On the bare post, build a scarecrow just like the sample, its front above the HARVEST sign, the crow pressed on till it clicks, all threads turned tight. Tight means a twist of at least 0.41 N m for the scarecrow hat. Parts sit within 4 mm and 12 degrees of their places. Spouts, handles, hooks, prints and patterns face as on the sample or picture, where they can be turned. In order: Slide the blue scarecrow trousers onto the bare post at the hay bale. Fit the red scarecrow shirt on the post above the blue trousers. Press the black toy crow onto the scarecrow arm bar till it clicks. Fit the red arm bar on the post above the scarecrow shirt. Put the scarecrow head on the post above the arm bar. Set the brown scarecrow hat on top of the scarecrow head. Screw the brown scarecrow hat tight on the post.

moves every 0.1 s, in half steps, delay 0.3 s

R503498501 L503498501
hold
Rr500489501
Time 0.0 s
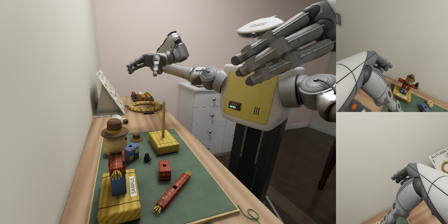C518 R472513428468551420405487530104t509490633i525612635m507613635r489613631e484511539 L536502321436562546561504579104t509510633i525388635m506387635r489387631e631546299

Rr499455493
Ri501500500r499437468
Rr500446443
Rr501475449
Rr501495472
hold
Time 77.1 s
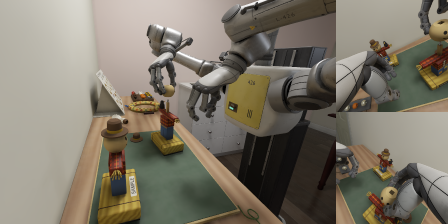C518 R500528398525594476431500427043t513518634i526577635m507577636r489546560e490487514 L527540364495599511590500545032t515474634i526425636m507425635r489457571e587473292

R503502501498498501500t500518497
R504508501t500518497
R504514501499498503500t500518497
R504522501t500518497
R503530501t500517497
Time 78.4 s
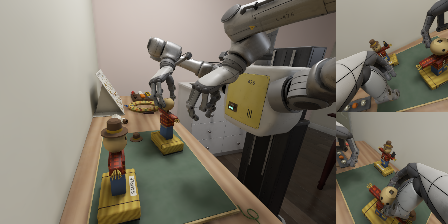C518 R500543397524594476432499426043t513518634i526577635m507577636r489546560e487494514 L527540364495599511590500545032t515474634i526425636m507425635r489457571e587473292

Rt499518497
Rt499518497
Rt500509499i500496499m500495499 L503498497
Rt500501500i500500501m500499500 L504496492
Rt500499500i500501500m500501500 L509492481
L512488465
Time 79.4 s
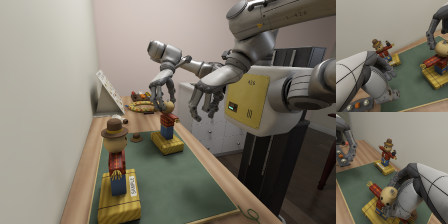C518 R500544398524594476432498426047t513516634i526579636m507579636r489546560e487494514 L528538360495599511590500545032t515474634i526425636m507425635r489457571e593475289

R481462519501500502500t499492500i500512500m500513500r500497507 L528508428
R468454525503498503500t499495500r500497507 L525510444
R449456531506496506500t500502500i500501500m500501500r500499506 L517508461
R430468536509494510500r500500504 L511506476
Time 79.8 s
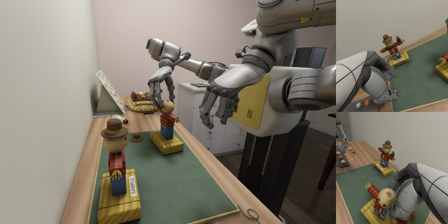C518 R498539399524594476432498427059t512511634i526586636m507586636r489545563e489492517 L534538342494599512590500544032t515474634i526425636m507425635r489457571e622485283

R428490537512494513500t501504500i500497500m500496500r500501503 L507504487
R438512536512494511500t501505500i500496500m500496500 L503500497
R454536529510494512500i500495500m500495500r500500501
R468558518508496512500t501504500e497516503
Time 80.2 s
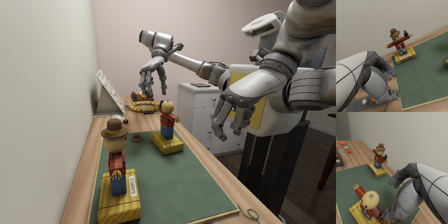C518 R488531405520596481434498425064t512510634i526590636m507590636r489543570e491492521 L537539334494599512590500544032t515474634i526425636m507425635r489457571e630488283

R475578508510496512500t501504500i500496500m500496500
R477590499510496512500t500499500i500499500m500499500
R475592495510494512500t500504499i499496499m500497499r500500499
R475588495507494510500t500501500i500497500r501500500
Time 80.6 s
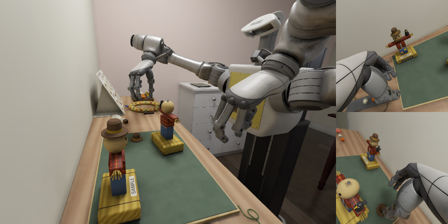C518 R476541411511599489438499422054t513515634i526585636m507585636r489543571e491496522 L537540333495599511590500545032t515474634i526425636m507425635r489457571e631488284

R482576495507496510500t501505500r501500500
R486560496505498509500t500504500i500498500m500498500r500501500
R491544497504498507500t501510499i499495499m500494499r499500497
R494528500t500501500i500500499m500499500r499500500
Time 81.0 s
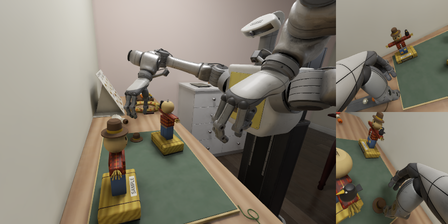C518 R471558410505600496441500419048t513518634i525581635m507582635r489543571e487502519 L537540333495599511590500545032t515474634i526425636m507425635r489457571e631488284

R498514501i500502500e497500490
R501504502501500502500m500503501e499496496
hold
hold
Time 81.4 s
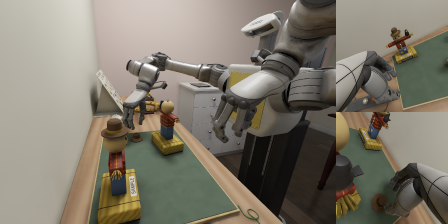C518 R468569409501600499442500418039t514524634i525579635m507578635r489543570e485506516 L537540333495599511590500545032t515474634i526425636m507425635r489457571e631488284

hold
hold
hold
L500498500
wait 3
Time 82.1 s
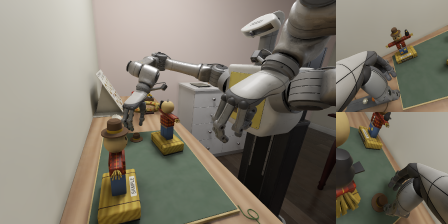C518 R468569409500600500442500418044t514521634i525581635m507581635r489544571e485505516 L537540333495599511590500545032t515474634i526425636m507425635r489457571e631488284

R502506499
R502514499
R500528500
R501538502
R501540502
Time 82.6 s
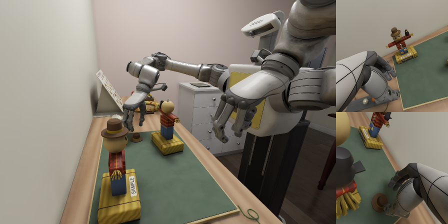C518 R468570409500600500442500418044t514521634i525581635m507581635r489544571e485506516 L537540333495599511590500545032t515474634i526425636m507425635r489457571e631488284

R503536501t500502500i500499500m500498500
R503526501t501505500i500495500m500495500
R503516501t501505500m500495500
Rt501504500i500495500m500495500
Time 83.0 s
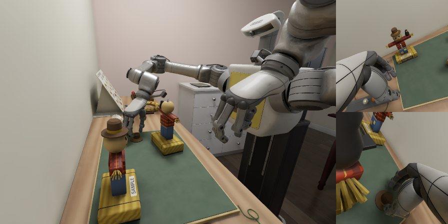C518 R467579409500600500442500418043t514521634i525581635m507580635r489544571e484511515 L537540333495599511590500545032t515474634i526425636m507425635r489457571e631488284

Rt501504500i500495500m500495500
R501498502m500495500
Rt501503500i500495500m500495500
Rt501504500i500495500m500495500
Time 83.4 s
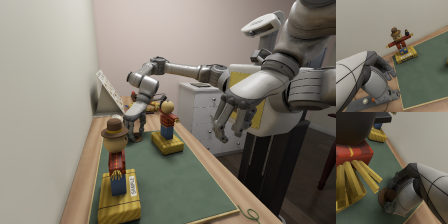C518 R468582409500600500442500418032t515527634i525575635m507574635r489544571e484512515 L537540333495599511590500545032t515474634i526425636m507425635r489457571e631488284

Rt500499500i500495500m500500499
Rt500501500i500499500m500499499
R503492501t501508498i500498499m500496498r500500499
R503482501t501515496i499496498m500493498r500500497
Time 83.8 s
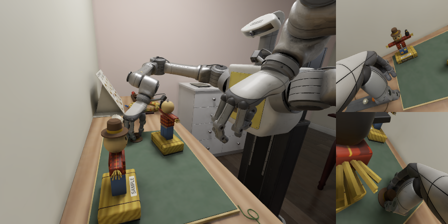C518 R467582409500600500442500418026t515528634i526570636m507570636r489544571e484512515 L537540333495599511590500545032t515474634i526425636m507425635r489457571e631488284

R504466499t501512497m500494498
R506452498t501511498r500500497
R513434494t501510498i499495499r500500497
R517420488t501511497r500500497
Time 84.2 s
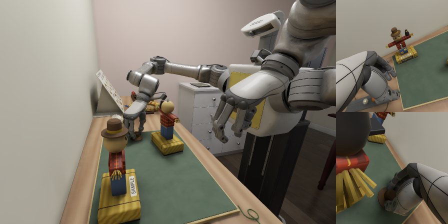C518 R468578408500600500442500418024t515530634i526570635m507569635r489544569e484510515 L537540333495599511590500545032t515474634i526425636m507425635r489457571e631488284

R522408483t501511497r500501497
R526404482t501512497m500494498r500501497e505448482
R530402482t501512497r500501497e507446481
R533402484t501512497i499494498m499493498r500501497e509450481
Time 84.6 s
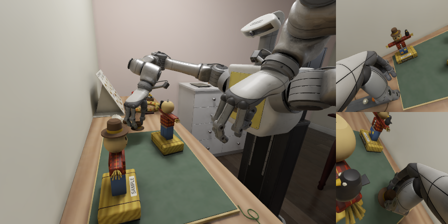C518 R471562406500600500442499418024t515530634i525570635m507569635r489544565e485502514 L537540333495599511590500545032t515474634i526425636m507425635r489457571e631488284

R537402484t501512497e509452481
R539404484t501513497r500501498e510452478
R548410485t501514497r500501499
R559422486t501514497
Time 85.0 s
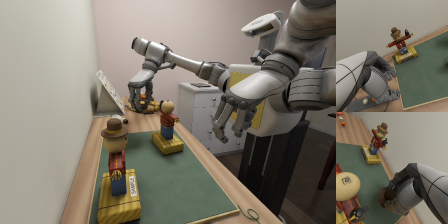C518 R476544403500600500442500418024t515530634i525569635m507569635r489545562e487493511 L537540333495599511590500545032t515474634i526425636m507425635r489457571e631488284

R571448486t501514496m500493497
R578476488t501515496i499493498m500492497
R567502492t501515496
R549520495t500515496
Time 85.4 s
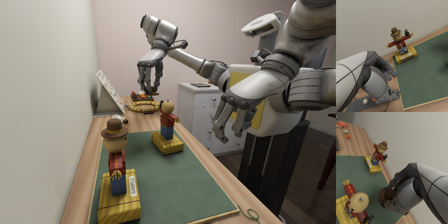C518 R488526399500600500442500418024t515530634i525569635m506569635r489546560e489483507 L537540333495599511590500545032t515474634i526425636m507425635r489457571e631488284

R527522500t500515496
R513518502t500515496
R505510503t500515496
Rt500515496
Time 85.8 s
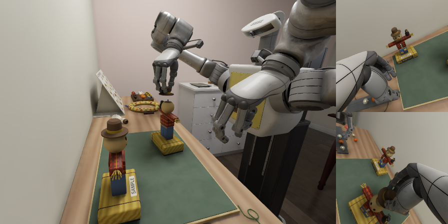C518 R500528397500600500442500418023t515530634i525569635m506569635r489546560e490479502 L537540333495599511590500545032t515474634i526425636m507425635r489457571e631488284

Rt500515496
Rt500515496
Rt500515496
R503502501504500501500t500515496
R503504501508500500500t500515496
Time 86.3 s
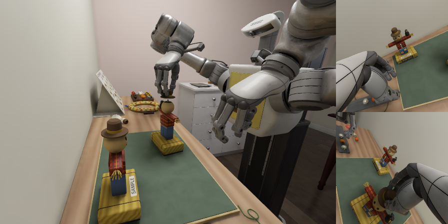C518 R501530397500600500442500418023t515530634i525569635m506569635r489546560e490479502 L537540333495599511590500545032t515474634i526425636m507425635r489457571e631488284

R503508501506500500500t500515496
R501512504504500501500t500515496e500496492
R501514504t500515496
R503512503t499515496
R503508503t499515496
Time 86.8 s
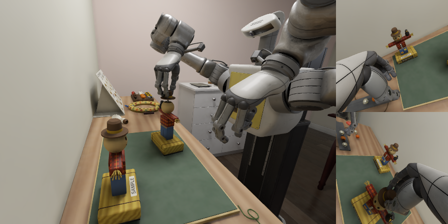C518 R501531397500600504442503418023t515530634i525569635m506569635r489546560e489478499 L537540333495599511590500545032t515474634i526425636m507425635r489457571e631488284

Rt499515496
Rt499515496i499494499
Rt499515496
R501500502t499511497i500495499m500494498
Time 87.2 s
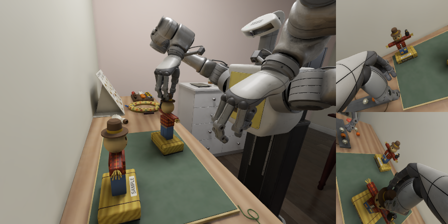C518 R501533397500600505442504418023t515530634i525569635m506569635r489546560e489479499 L537540333495599511590500545032t515474634i526425636m507425635r489457571e631488284

R501504504496500501500t500504499i500498499m500498499
R501510504492500502500t500499500i500500499m500501500
R502514506490500501500i500501500
R502516506490508501500i500502500m500501500
R501516504494544502500t500499500m500501500
R501518502498582501500t500498500i500502500m500501500
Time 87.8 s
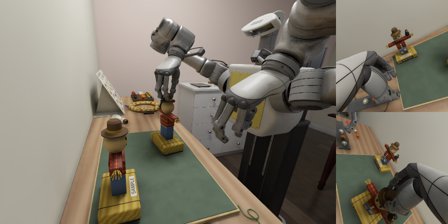C518 R501534397499600500442500418026t515528634i526570635m506570635r489546560e489480501 L537540333494599511590500545032t515474634i526425636m507425635r489457571e631488284

R499516498501602502500i499501500m500501500
R499516498501606502500t499496501e520450383
R500514500501606502500
R501516502501606504500t499499501m501500500r500497511e531462384
